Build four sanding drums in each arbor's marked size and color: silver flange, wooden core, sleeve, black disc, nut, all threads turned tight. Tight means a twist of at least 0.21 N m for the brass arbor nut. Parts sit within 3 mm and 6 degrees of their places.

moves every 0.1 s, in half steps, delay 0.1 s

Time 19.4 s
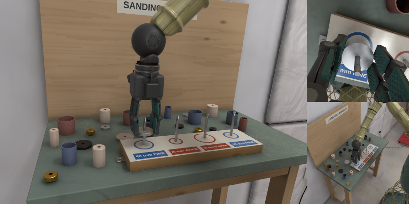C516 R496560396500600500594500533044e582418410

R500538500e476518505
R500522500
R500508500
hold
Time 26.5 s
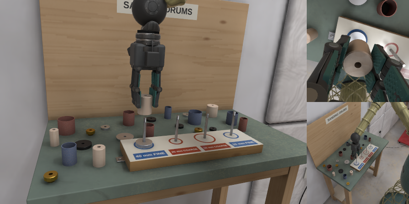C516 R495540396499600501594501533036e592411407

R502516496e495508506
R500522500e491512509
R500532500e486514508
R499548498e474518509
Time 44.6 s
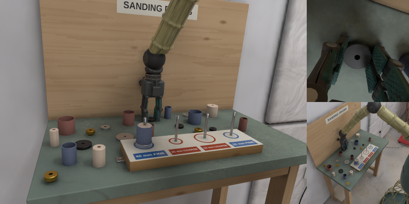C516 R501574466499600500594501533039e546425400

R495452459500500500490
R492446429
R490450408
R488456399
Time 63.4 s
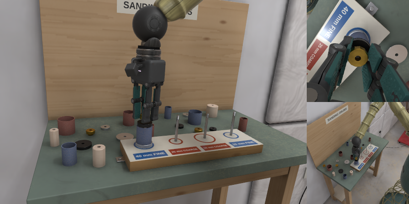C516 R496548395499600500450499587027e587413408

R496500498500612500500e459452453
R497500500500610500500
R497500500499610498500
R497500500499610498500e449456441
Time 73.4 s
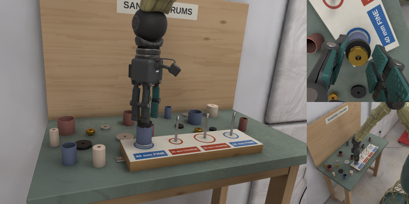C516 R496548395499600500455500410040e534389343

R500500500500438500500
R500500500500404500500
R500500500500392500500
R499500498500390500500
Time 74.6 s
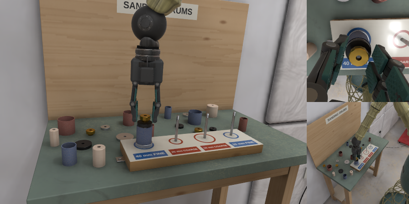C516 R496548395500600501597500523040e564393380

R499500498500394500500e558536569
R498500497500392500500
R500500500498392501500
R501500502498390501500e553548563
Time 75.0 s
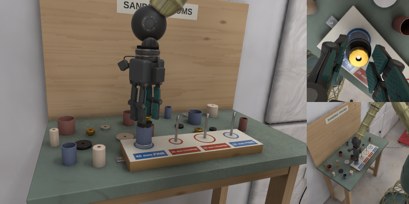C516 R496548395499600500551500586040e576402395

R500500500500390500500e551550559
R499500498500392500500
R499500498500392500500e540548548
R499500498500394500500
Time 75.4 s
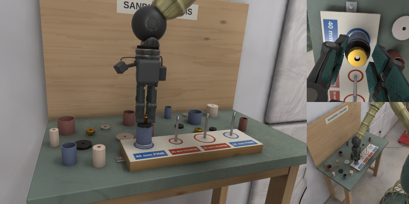C516 R496548395500600500471499596040e586412406

R499500498500394500500e532546541
R499500498500392500500
R502500499500390500500e529544533
R502500499498392501500
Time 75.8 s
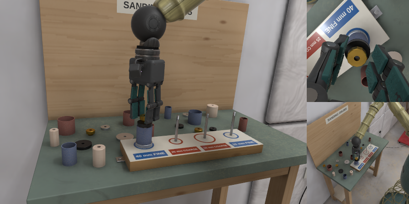C516 R496548395500600501415499553040e591420413

R500500500498392501500e524540527
R497500500500392500500
R499500498500394500500e518536521
R499500498501412502500
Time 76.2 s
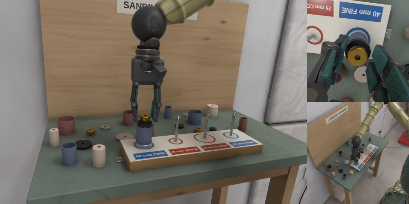C516 R495548395500600500406500466040e596430419

R502500499501452502500
R500498500500486500500
R499500498
R499500498500502500476
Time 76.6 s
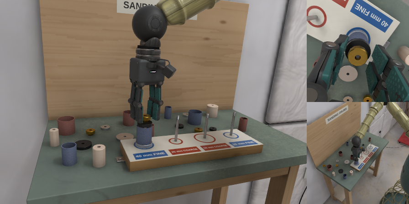C516 R496548395499600501415500447040e597432420

hold
R500500500500500500500
hold
R497500500500516500500
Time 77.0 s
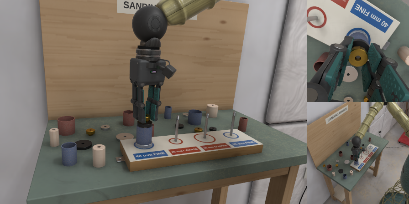C516 R496548395499600500415500447026e597432420

R497500500500556500500e492486493
R497500500500590500500
R497500500500606500500e483468480
R497500500500610500500
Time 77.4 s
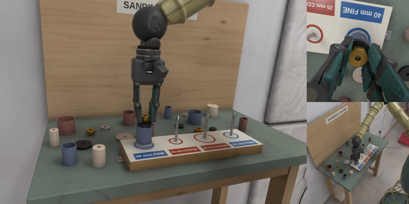C516 R496548395499600500400499501025e595427418

R497500500500612500500e478462474
R497500500500610500500
R497500500500610500500e472458468
R497500500500610500500
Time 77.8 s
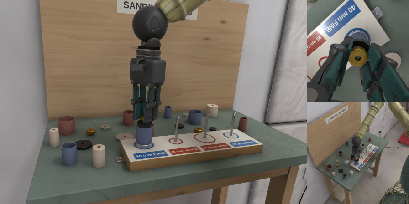C516 R496549395499600500433499574025e590418411

R497500500499610498500e464454462
R497500500499612498500e462454458
R497500500500610500500
R497498500500610500500e457452447
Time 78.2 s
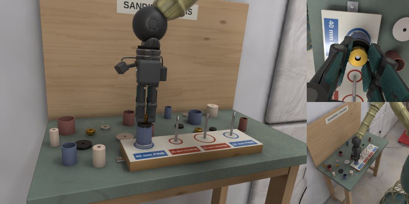C516 R496549395499600500508500600025e583408402

R497498500502610499500
R497498500500608497500e449454441
R499498498499610498500
R499498498502612499500e443458433
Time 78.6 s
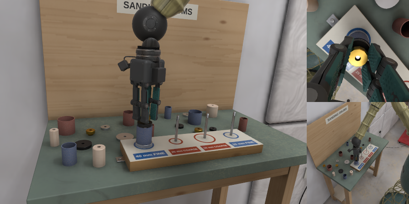C516 R496549395499600500578501562025e572399390

R500498500502610499500
R500498500502610499500
R500498500502608499500
R500498500502608499500e443478433
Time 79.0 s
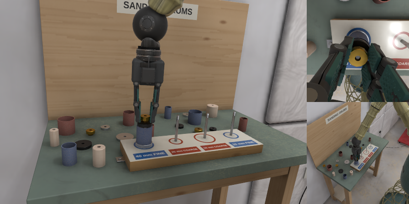C516 R496549395499600500600501494025e563393379

R500498500500608497500
R500498500500610497500
R500498500500608497500
R500498500500608497500e448494436
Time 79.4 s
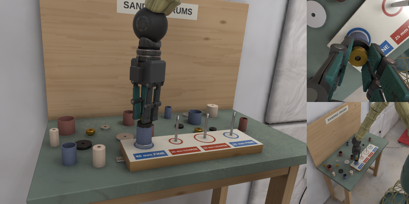C516 R496549395499600500556501417025e549388362

R500498500500608497500
R500498500502608499500
R500498500502608499500e450504438
R500498500500594497500
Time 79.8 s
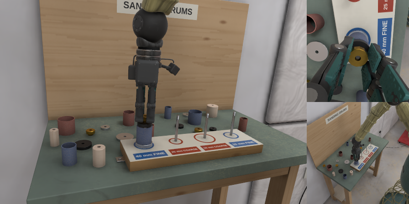C516 R496549395499600500478500403025e539389349

R500498500502554499500
hold
R500498500500500500500
hold
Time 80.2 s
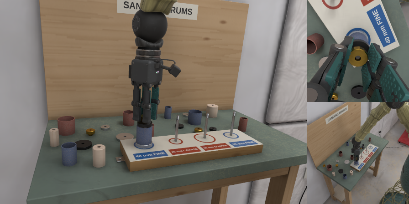C516 R496549395499600500455500411025e535389345

hold
R500498500500500500515
hold
R500498500
hold
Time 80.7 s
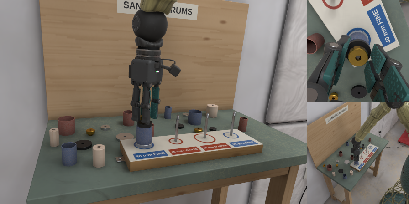C516 R496548395499600500455500411041e535389345

R500500500500486500500
R500500500500446500500
R500500500500412500500
R500500500500398500500e547496557
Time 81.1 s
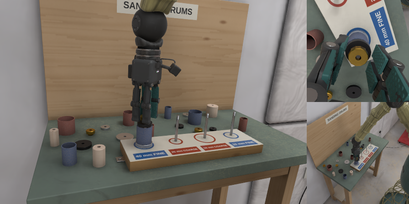C516 R495548395499600500480500402041e539388350

R500500500500396500500
R500500500500394500500
R500500497500396500500e549504561
R500500497500396500500
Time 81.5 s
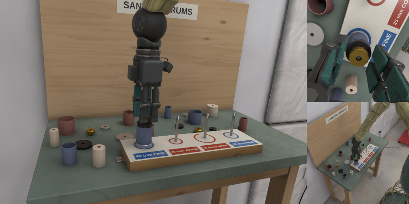C516 R496548395499600501547501412041e547388360

R500500500500398500500
R500500500500396500500e553516563
R499498498500396500500
R500500500498396501500
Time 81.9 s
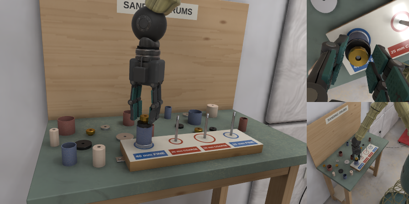C516 R496548395500600501598501481041e561392376

R500500500498396501500e555530569
R500500500500396500500e557534567
R500500500500396500500
R499500498500396500500
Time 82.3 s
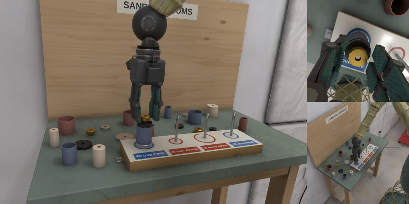C516 R496549395499600500583500556041e573399391

R499500498500396500500e549542561
R499500498500396500500
R500500500500396500500e545548554
R500500500500396500500
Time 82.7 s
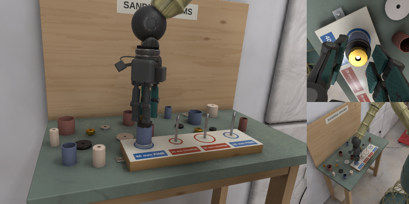C516 R496548395500600501518500598041e583408403

R499500498498396501500e539548546
R499500498498396501500
R500500500500396500500e532544536
R500500500501394502500
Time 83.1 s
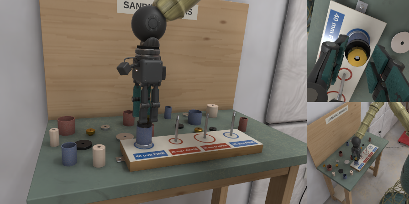C516 R496548395499600500444500583041e590418412

R499500498501394502500e527542530
R500500497500396500500
R500500497500396500500e521538525
R500500500500396500500
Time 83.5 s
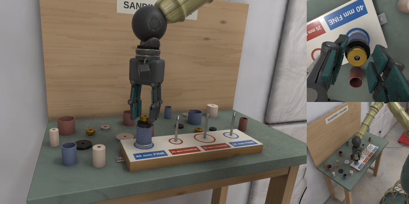C516 R496548395499600501402499518041e595427417

R500500500500394500500e517536520
R497500500500396500500
R499500498500394500500e513534518
R500500500500394500500
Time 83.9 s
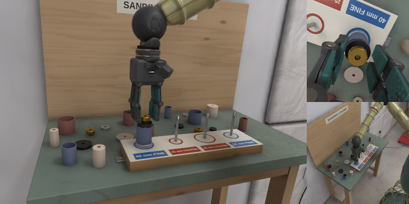C516 R495548395499600501418500443041e598434421

R500500500500408500500
R500500500500448500500e509516509
R499500498500484500500
hold
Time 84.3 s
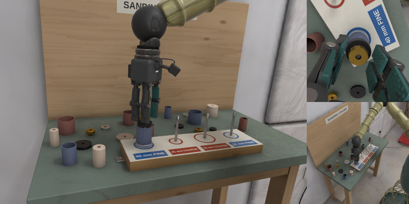C516 R496548395499600501458500409041e599437423

R499498498500500500476
hold
hold
R499500498
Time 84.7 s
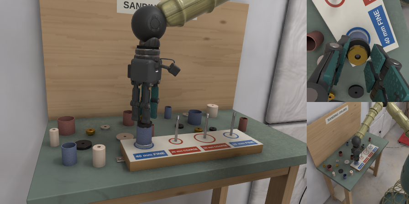C516 R496548395500600501459500409026e600437423

R499500498500514500500
R499500498500552500500
R499500498500586500500e492478489
R497500500500600500500
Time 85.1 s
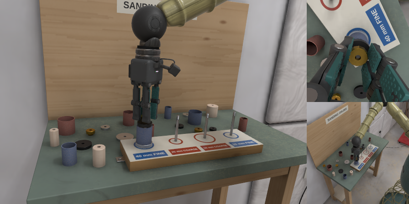C516 R496548395500600500437500422025e599435422

R497500500500604500500e488472487
R497500500500604500500
R499500498500604500500e484468482
R497500500500604500500
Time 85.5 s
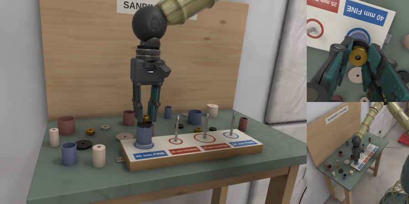C516 R496548395499600500401499489025e596428418

R497500500500606500500e481464477
R497500500502608499500e477462475
R497500500502610499500
R497500500500610500500e471456467
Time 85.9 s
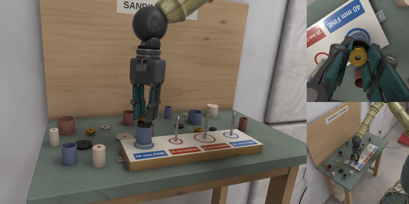C516 R496548395499600500423499564025e591419413

R497500500500608500500
R497500500500608500500e466456460
R497500500499610498500
R497500500499610498500e457452452
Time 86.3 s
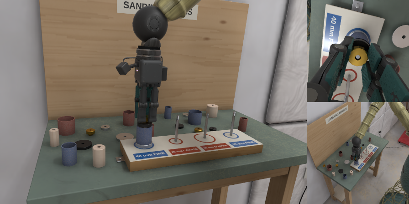C516 R496548395499600500483499599025e586412407

R497500500502608499500e454452447
R497500500502608499500
R497500500500608500500
R499500498500610500500e444456434
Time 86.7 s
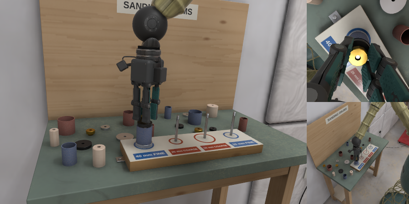C516 R496549395499600500568501573025e574400392

R499498498500608497500
R500498500500608497500e442466431
R500498500502610499500
R500498500502610499500
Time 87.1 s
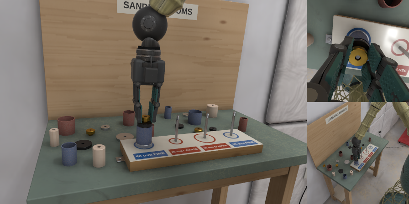C516 R496549395499600500599501511025e566394382

R500498500500604497500e446480436
R498498501502570499500
R498498501500528500500
R500498500500508500500
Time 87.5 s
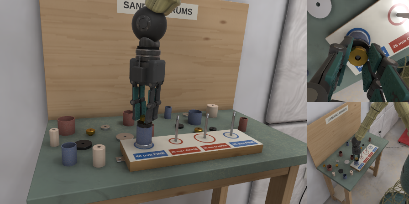C516 R496549395499600501583501445026e555390370

hold
R500498500500502500515
hold
hold
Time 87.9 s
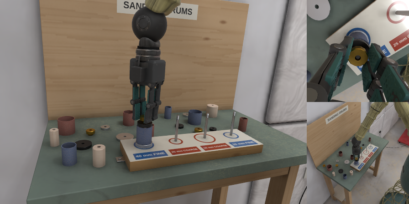C516 R496548395499600500583501444031e555390370

R500500500
hold
hold
R500484500
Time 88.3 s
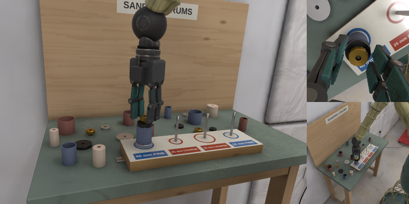C516 R496548395499600500583501444041e555390369

R494468505500500500506
R477466527500492500500
R458476551500482500500e512516536
R446500565500474500500e500536554
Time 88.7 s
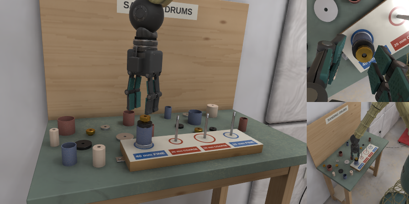C516 R491542401499600500586501449047e559390372

R441516568500466500500e489550563
R442524567500464500500e484558563
R443524564501464502500e484558559
R442526567501464502500e482562557
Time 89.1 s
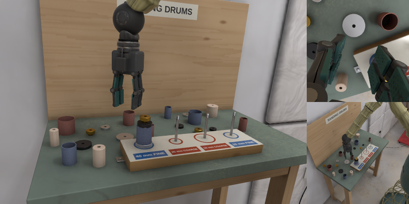C516 R478546415500600500596500473047e556402386

R444526569501464502500e483564555
R444526566501464502500e482566550
R444526563501464502500e481568546
R446528559501466502500e479570543
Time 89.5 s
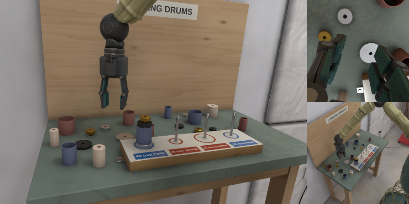C516 R466552430500600500600500500047e552417397

R455532550501470502500
R472530533501480502500
R487524512501490502500
R496512501
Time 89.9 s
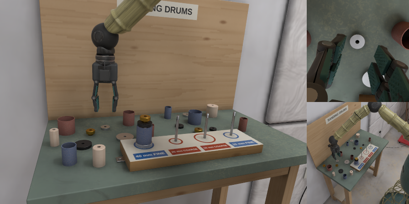C516 R460558438500600500599500515047e548427402

hold
hold
hold
R500510500
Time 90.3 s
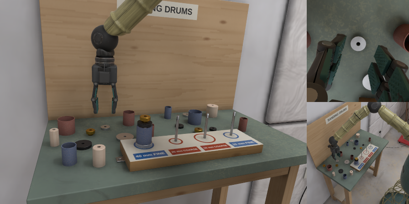C516 R460558438499600500599501515047e548427402

R500522500500498500500
R500542500
R500554500
R502554499e485532511
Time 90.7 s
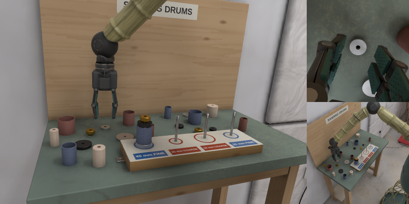C516 R460567438499600500599501516047e545432404

R502542499e490526510
R500528497e492518506
R499518498e494512502
Re497508502
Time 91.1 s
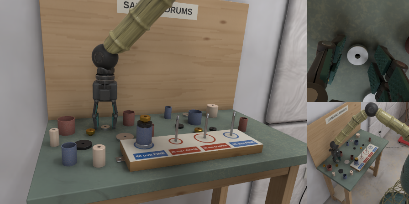C516 R460574438499600500599501516047e543436405

R500502500
hold
hold
R500500500500500500475
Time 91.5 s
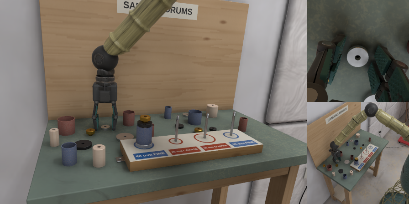C516 R460574438499600500599501516047e543437405

hold
hold
hold
R500496497
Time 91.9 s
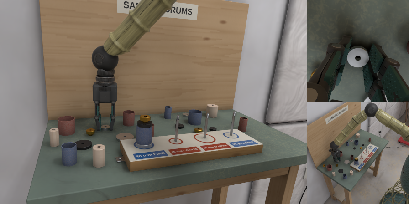C516 R460574438499600500599501516030e543437405

R502482496
R511466495
R536450481500498500490
R565442467500496500500
